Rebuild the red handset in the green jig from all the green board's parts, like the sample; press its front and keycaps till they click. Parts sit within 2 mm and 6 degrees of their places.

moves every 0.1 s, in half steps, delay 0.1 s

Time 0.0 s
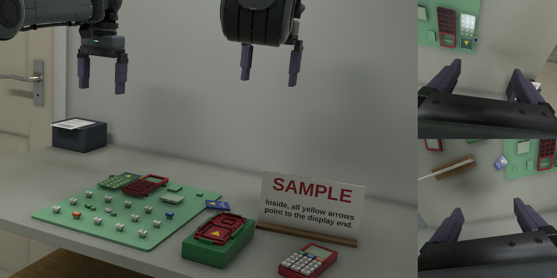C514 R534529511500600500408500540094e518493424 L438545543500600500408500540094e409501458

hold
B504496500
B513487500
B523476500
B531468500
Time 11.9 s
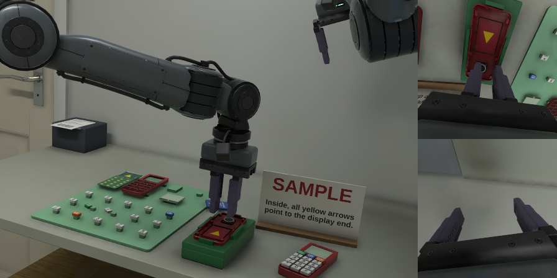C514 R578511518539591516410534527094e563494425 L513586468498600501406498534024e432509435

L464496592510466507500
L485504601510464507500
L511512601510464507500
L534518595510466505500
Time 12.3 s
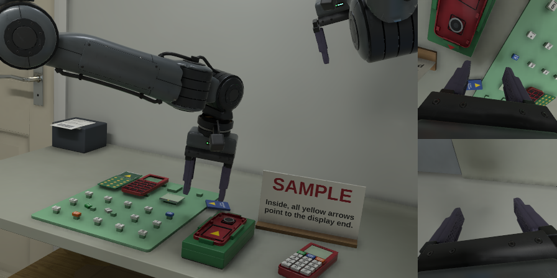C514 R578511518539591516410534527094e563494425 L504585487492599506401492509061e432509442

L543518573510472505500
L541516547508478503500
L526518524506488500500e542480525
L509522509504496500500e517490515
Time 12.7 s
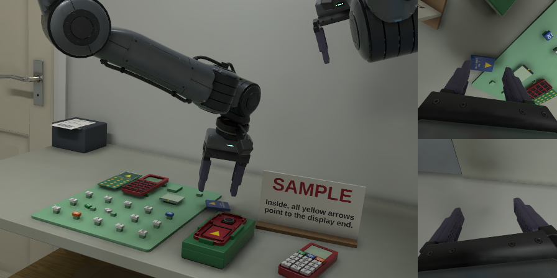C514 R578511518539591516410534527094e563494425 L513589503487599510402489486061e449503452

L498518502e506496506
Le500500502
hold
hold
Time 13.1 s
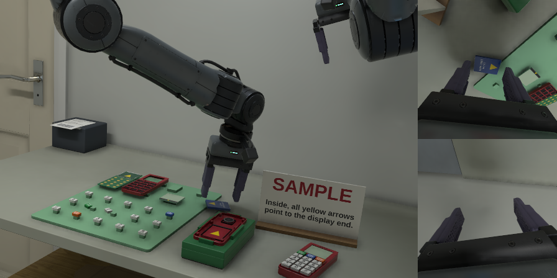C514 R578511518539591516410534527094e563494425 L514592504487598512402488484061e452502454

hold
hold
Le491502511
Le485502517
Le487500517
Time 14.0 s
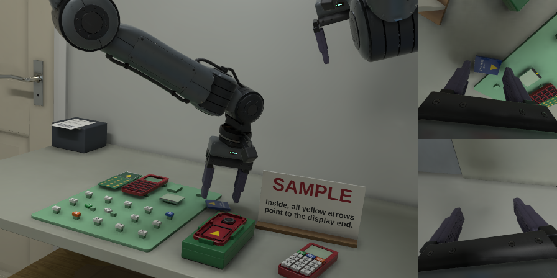C514 R578511518539591516410534527094e563494425 L514594505487599508402489485061e450501458

L498516500
L498514500498500500500
L500510502
hold
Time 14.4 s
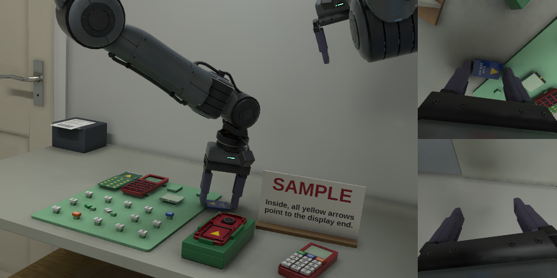C514 R578511518539591516410534527094e563494425 L513597505489599505402489485061e452500459

L500500500
L500500500500500500484
hold
L500500500
hold
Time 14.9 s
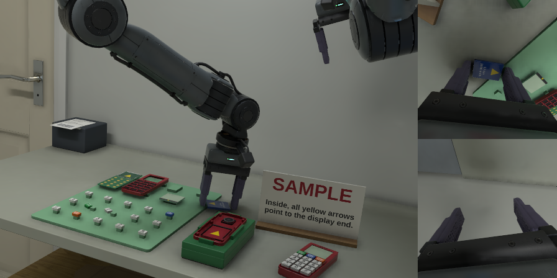C514 R578511518539591516410534527094e563494425 L513598505489599504402489485061e452500459

hold
hold
L500500500500500500493
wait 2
L500486498
L500474496500502500500
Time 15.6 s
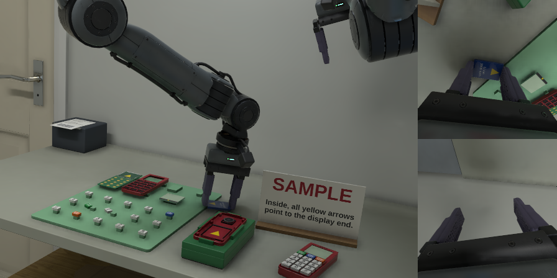C514 R578511518539591516410534527094e563494425 L513597505489599504402489485051e452500459

L495474488498518500500
L488478477496536500500
L482476463494550500500
L481476453492562499500
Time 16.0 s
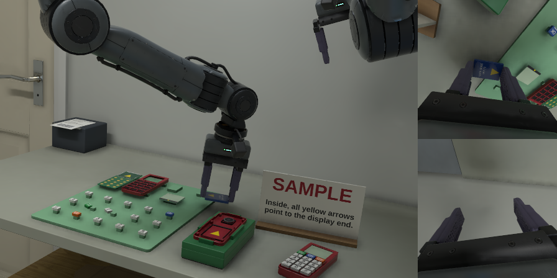C514 R578511518539591516410534527094e563494425 L511591501490599505401490504051e446503456

L484478447490568499500
L486478445492568499500
L490480443492566499500
L492484441492566499500
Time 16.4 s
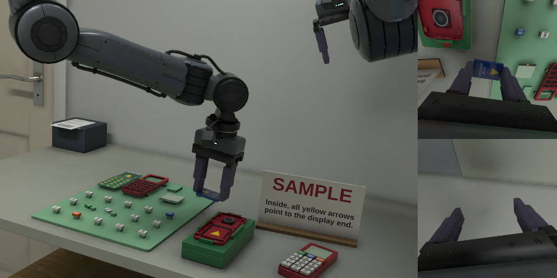C514 R578511518539591516410534527094e563494425 L508586489493600504416492553051e435507451

L494486439494568500500
L496488440494568498500
L500492440494566498500
L502494440494566498500
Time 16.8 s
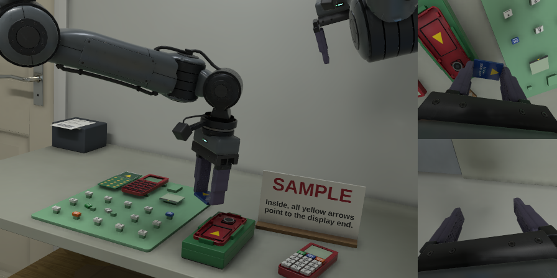C514 R578511518539591516410534527094e563494425 L507583476496600502453496588051e429509446

L506496438494566498500
L508498438496568498500
L514500439496568498500e505498514
L516504443496564498500
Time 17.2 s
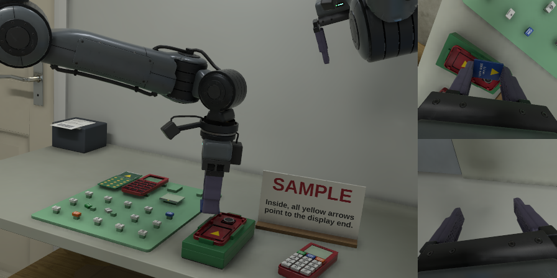C514 R578511518539591516410534527094e563494425 L508582462498600501504499600051e427509445

L517508457498552498500
L514512469498538498500
L507518484498520498500
L502522496
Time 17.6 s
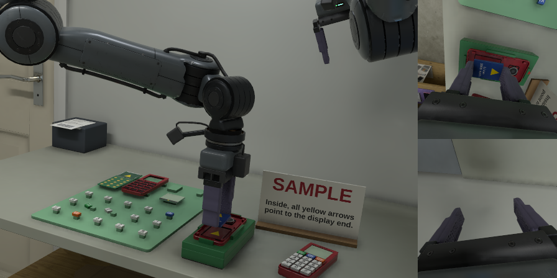C514 R578511518539591516410534527094e563494425 L511585453500600500539500592051e430508449

L500516502500500500500
hold
L500500500
hold
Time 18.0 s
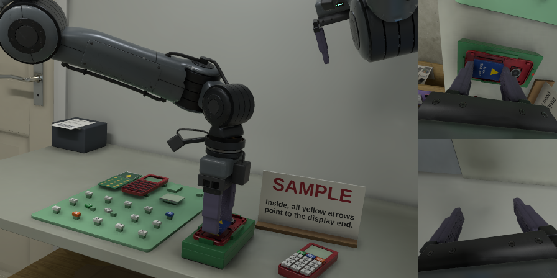C514 R578511518539591516410534527094e563494425 L511587453500600500540500592051e430507452

hold
hold
L500508500
L502516500
L502514500
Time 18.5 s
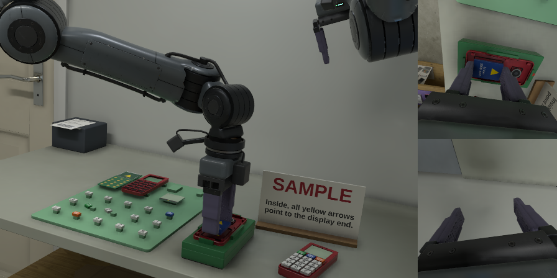C514 R578511518539591516410534527094e563494425 L511588453500600500540500592051e430507452

L500508500500502500510
L500502500500502500503
L500502500500500500500
hold
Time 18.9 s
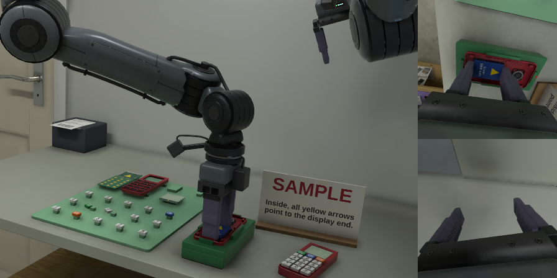C514 R578511518539591516410534527094e563494425 L512590453500600500540500592051e431507453

hold
hold
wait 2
L500488500
L498478504500498500504
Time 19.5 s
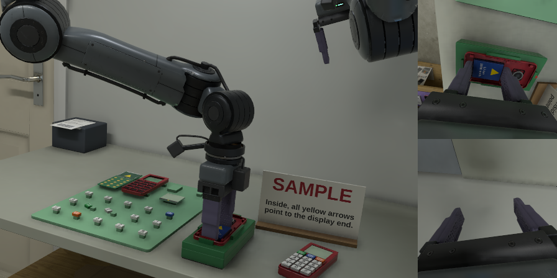C514 R578511518539591516410534527094e563494425 L512590453500600500540500592054e431507453

L482484523500486500500
L465494544500474500500
L449498565500462500500
L441498578500454500500
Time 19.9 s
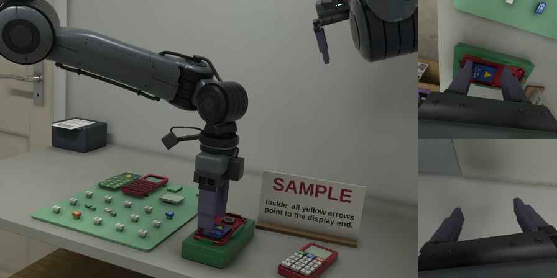C514 R578511518539591516410534527094e563494425 L508587458500600500530500595056e427508451

L436500584500450500500
L436500584500450500500
L436500584500450500500
L436502584500450502500
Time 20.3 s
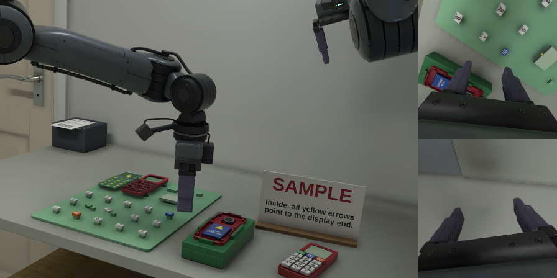C514 R578511518539591516410534527094e563494425 L494586476500600500494500600058e418508448

L438502584500450502500
L438500584502450500500
L436502584502450500500
L436502584500452500500
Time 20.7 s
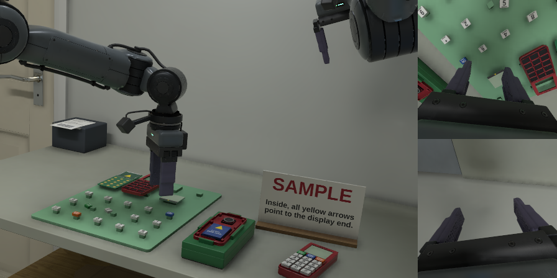C514 R578511518539591516410534527094e563494425 L480587495500600500456500590058e414508447

L438502584500452500500
L436502584502450502500
L436502584502450502500
L438502582502452500500
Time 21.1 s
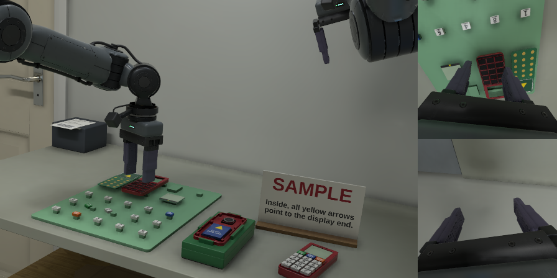C514 R578511518539591516410534527094e563494425 L466587514500600499426500567058e415508450

L449504567500460500500e500492536
L463504548500472500500
L482512525502486500500
L496520506
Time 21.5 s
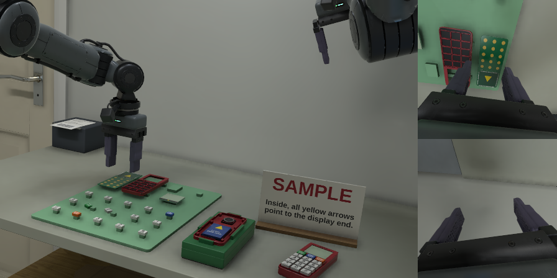C514 R578511518539591516410534527094e563494425 L455588529500600499409500542058e416506457

L500516500
hold
hold
hold
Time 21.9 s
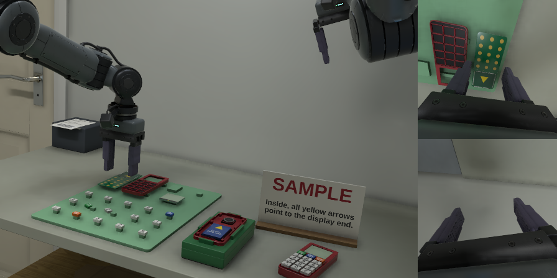C514 R578511518539591516410534527094e563494425 L454591530500600500408500540058e415506459

L500514498
L500526498
L500524500
L500514500
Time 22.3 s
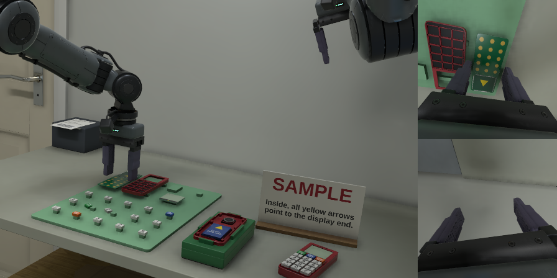C514 R578511518539591516410534527094e563494425 L454595529500600500408500540058e414505460

hold
hold
L500500500
hold
L500500500500500500487
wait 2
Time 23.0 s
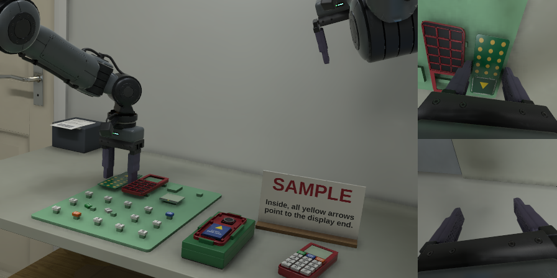C514 R578511518539591516410534527094e563494425 L454596529500600500408500540058e414505460

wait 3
L500500500500500500493
hold
hold
L500488500
L504474496
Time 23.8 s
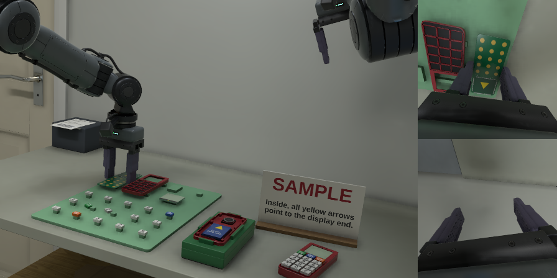C514 R578511518539591516410534527094e563494425 L454596529500600500408500540051e414505460

L517474479
L524484472
L513496483
hold
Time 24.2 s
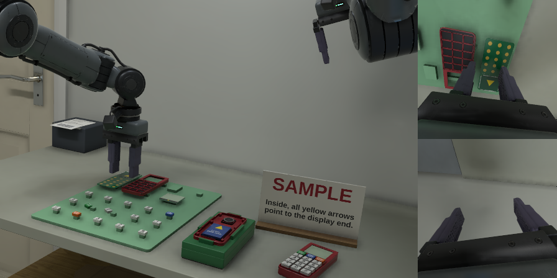C514 R578511518539591516410534527094e563494425 L457591526500600500408500540044e415507456

hold
hold
L487500515500500500514
L476500530
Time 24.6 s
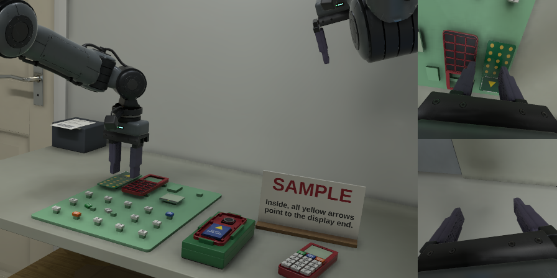C514 R578511518539591516410534527094e563494425 L457591525500600500408500540044e415507456

L480498525
hold
hold
hold
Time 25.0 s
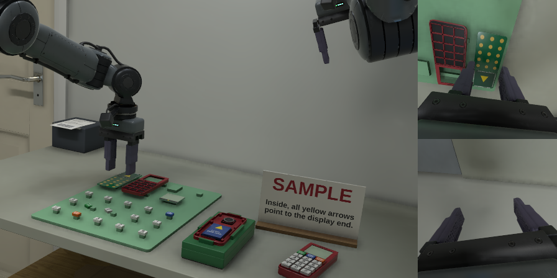C514 R578511518539591516410534527094e563494425 L454591530500600500408500540054e415506459

hold
hold
L498516500
L498528500
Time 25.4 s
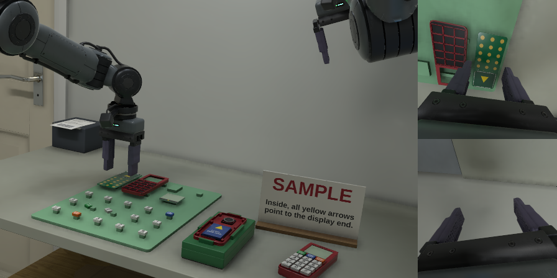C514 R578511518539591516410534527094e563494425 L454591530500600500408500540058e415506458

L500524500
L502514500
hold
L500502500
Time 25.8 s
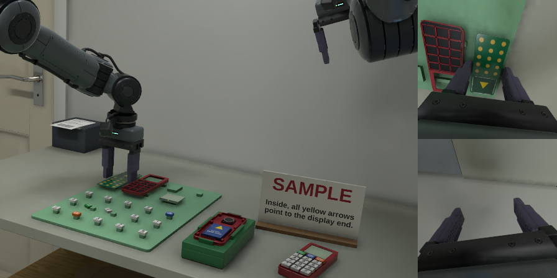C514 R578511518539591516410534527094e563494425 L454596530500600500408500540058e414505460

L500500500500500500487
hold
hold
L500500500
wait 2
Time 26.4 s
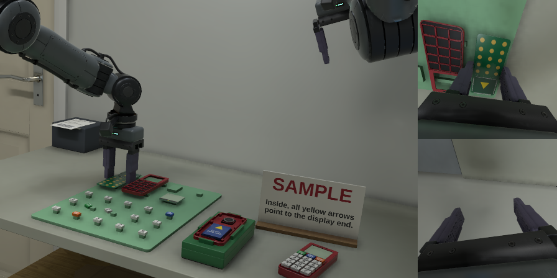C514 R578511518539591516410534527094e563494425 L454596530500600500408500540051e414505460

L500500500500500500493
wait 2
L500486500
L502474496
L517472479
L535474460
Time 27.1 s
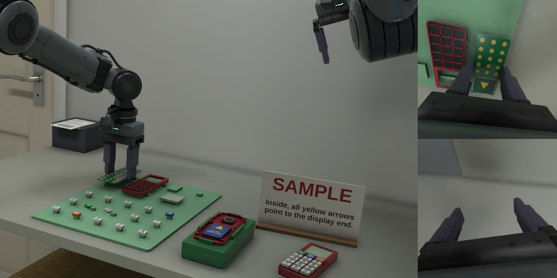C514 R578511518539591516410534527094e563494425 L454592529500600500408500540051e414505459

L550474441
L559474428
L565476422
L567480422
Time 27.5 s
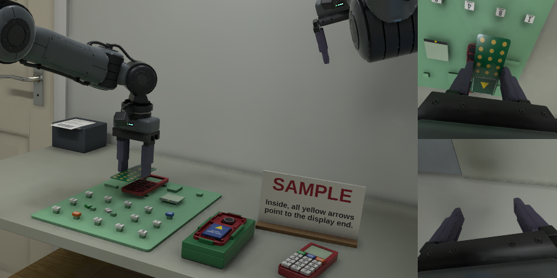C514 R578511518539591516410534527094e563494425 L466586515500600500408500540051e416508448

L567482422
L566484420
L568488420
L568490420
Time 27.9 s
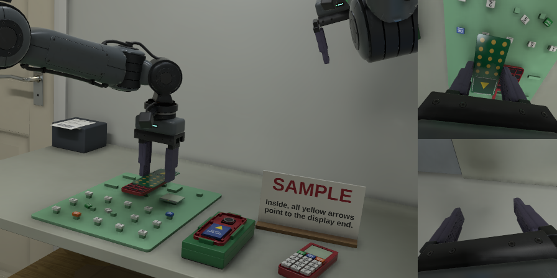C514 R578511518539591516410534527094e563494425 L481582497500600500408500540051e418510439

L568492420
L568496418
L568498420
L568500420
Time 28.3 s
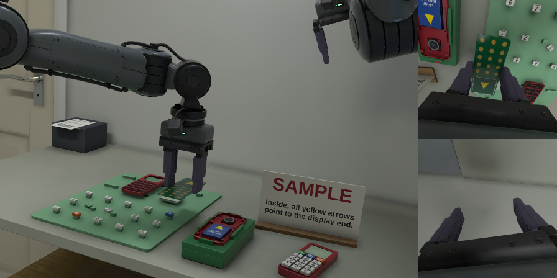C514 R578511518539591516410534527094e563494425 L496581479500600500408500540051e419510436

L568506420
L565512424
L552514439
L537514456
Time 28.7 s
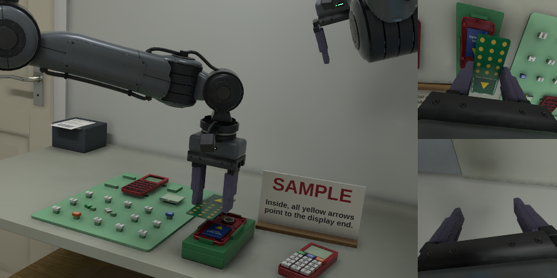C514 R578511518539591516410534527094e563494425 L510583463500600500408500540051e425510438

L518520477
L507524492
L500516500
hold
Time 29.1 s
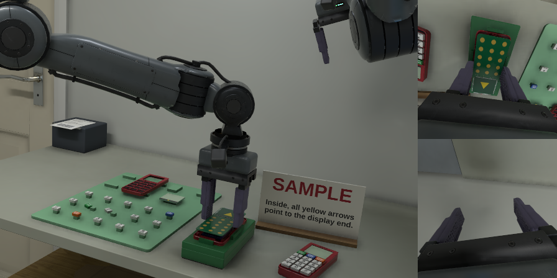C514 R578511518539591516410534527094e563494425 L514587458500600500408500540051e429510439

hold
hold
L500502500500498500500
L500506500
L500506500
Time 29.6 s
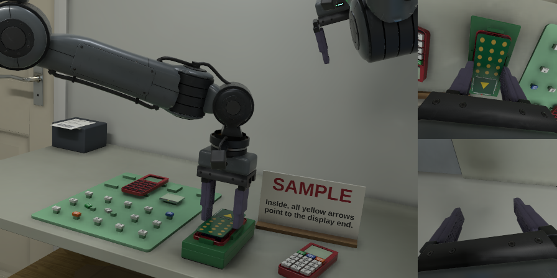C514 R578511518539591516410534527094e563494425 L514588458500600500408500540051e429510439

L500506500500500500510
L500504500500500500505
hold
hold
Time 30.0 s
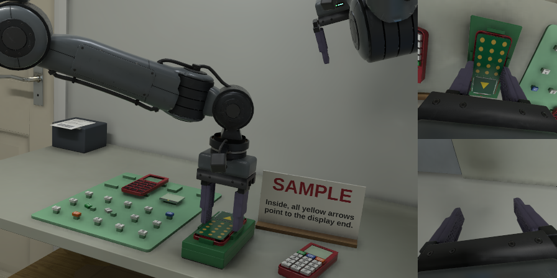C514 R578511518539591516410534527094e563494425 L514589458500600500408500539051e429509440

hold
hold
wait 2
L500488500
L498478504500500500497
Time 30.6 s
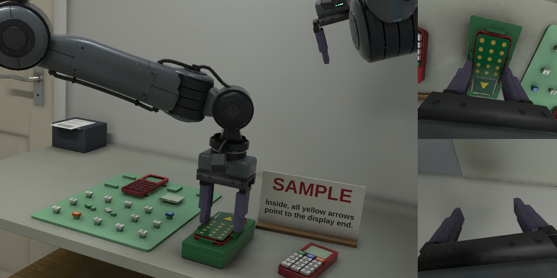C514 R578511518539591516410534527094e563494425 L514589458500600500408500539056e429509440

L489482521
L475494544e487500509
L463500566
L457500577
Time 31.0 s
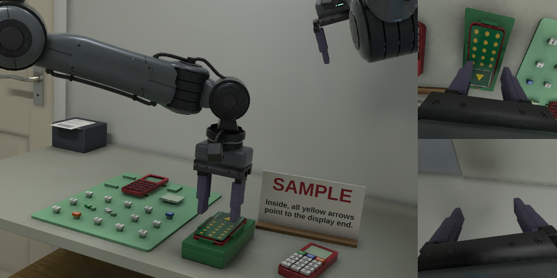C514 R578511518539591516410534527094e563494425 L511586463500600500408500539053e427510440

L455502579
L454502581
L454502583
L454504583
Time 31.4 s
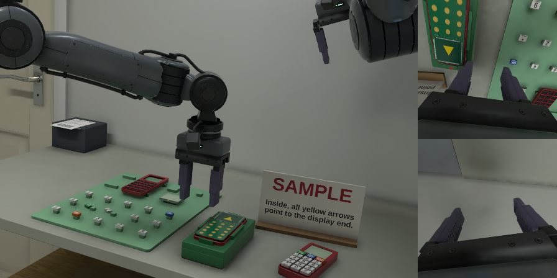C514 R578511518539591516410534527094e563494425 L501586481500600500408500539053e424510442

L452506581
L455508579
L464508564
L475508546
